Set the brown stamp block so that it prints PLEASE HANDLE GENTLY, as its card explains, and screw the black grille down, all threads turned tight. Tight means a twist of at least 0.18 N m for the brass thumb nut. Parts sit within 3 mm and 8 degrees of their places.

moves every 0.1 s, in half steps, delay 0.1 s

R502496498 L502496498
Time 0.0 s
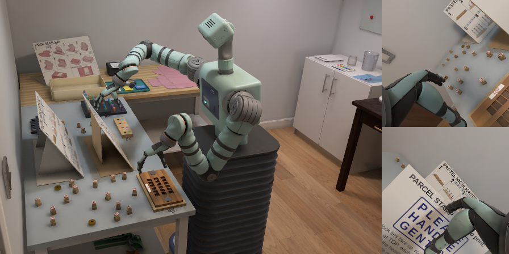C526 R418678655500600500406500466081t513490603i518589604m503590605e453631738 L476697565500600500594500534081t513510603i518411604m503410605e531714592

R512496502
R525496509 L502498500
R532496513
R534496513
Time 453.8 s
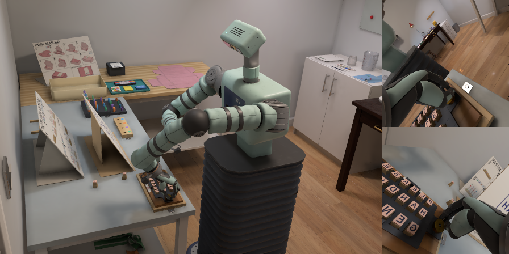C526 R471730614499600500402499478000t504543596i519554605m506555605e489697693 L491731567501600500402501480002t527459598i521447605m505443605e514637543

Rt507464508i500504500 Lt495514504i500495500m500494500
Rt510461507 L501496503t492521506i499493500m500496500
R514500497t512458507 L501494503t490527506m501498500
R512498498t516460504 L501490503t483528505i499497500m501501500
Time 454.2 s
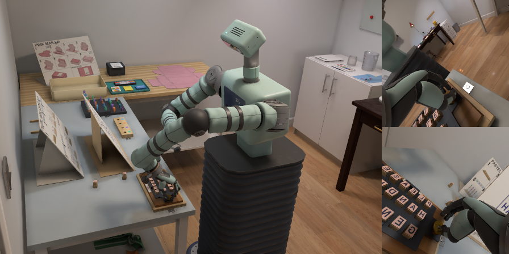C526 R471729613499600500403499478023t507525602i520561605m506561605e488696693 L491730567500600500402500480017t525470601i521441605m505438605e515636543

R503490499500494500500t510487501 L502486501500494500500t483520501
R500486500500462500500t499512500 L500486500500460500500t493502501
R502492501500428500500t494519500 L502492501499426502500t501493501i500500501
R502494501500412500500t495515500 L504496500499412502500t504491501
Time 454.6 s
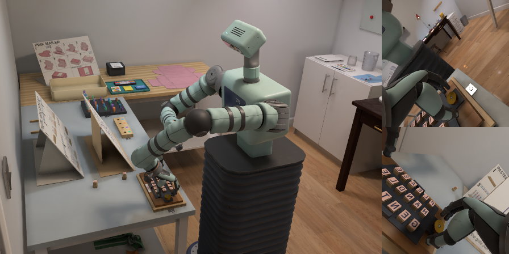C526 R472729613500600500409500459042t517507605i520561605m506561605e487694695 L491728567500600499408500461038t509490604i520439605m506439605e516635540

R502494501500408500500 L504498500502408501500t503494500e539498436
R502496501501406498500 L503498499502406501500
R502496501499406497500t499502500 L503496499502406501500
R499496502499408497500 L503496499502408501500
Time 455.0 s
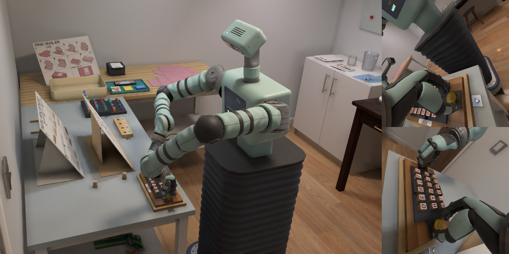C526 R472728613499600502457501410031t513517605i520561605m506561605e480679707 L491728567500600499454499411030t513482605i520439606m506439605e524634526

R499494502499414497500 L503496499502414501500
R498494499498448499500 L502496501502446501500
R498494499498482499500 L502496501502480501500
hold
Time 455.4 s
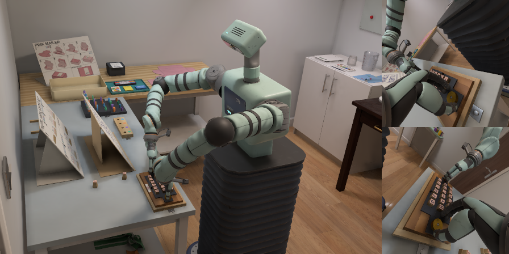C526 R472728613499600501504501400030t513518605i520561605m506561605e475667707 L491728567500600499502499400030t513482605i520439606m506439605e531631517

hold
hold
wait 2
R505496498
hold
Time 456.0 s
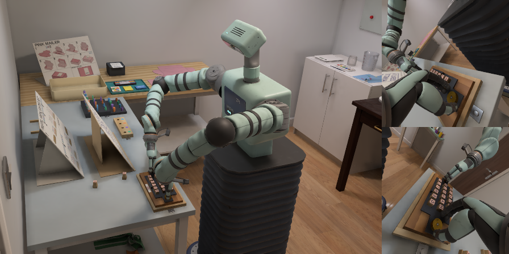C526 R472728613500600500505500400030t513518605i520561605m506561605e475667707 L491728567500600500503500400030t513482605i520439606m506439605e532632517

R502498501
hold
hold
R504506501t500506500i500495500m500495500 L501508503t500495500i500507500m500504501
R505514504 L501514503
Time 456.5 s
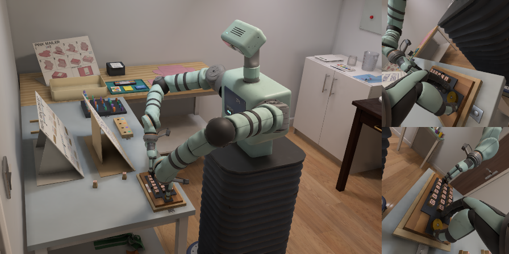C526 R472728613500600500505500400030t513518605i520561605m506561605e475667707 L491728567500600500503500400030t513482605i520440606m506440605e532632517

R503510503t500506500i500494500m500494500 L501510503t500495499i500507499m500505500
Rt500501500i500494500m500494500 Lt500500499i500505500m500506500
R503500499t500500499i500496500m500494500 L502500501i500501500m500506500
R502500501t501510498i500496499m500497499 Lm500503500
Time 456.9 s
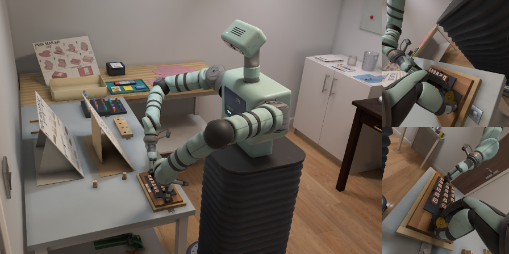C526 R472730613500600500505500400021t512521605i520555606m506554606e475668707 L491730568500600500503500400022t513480604i520446606m506446606e531634517

R502500505t502524493i499491497m499493496 L501500496t501487497i499507497m499505497
R501500507500506500500t504534486i498485494m499487493 L502498494500506500500t502475492i498514495m499511494
R505500504500538500500t504535484i497482493m499484492 L501498496500538500500t504467486i497519492m499516491
R506500502500572500500t504533484 L499498497500572500500t503469487
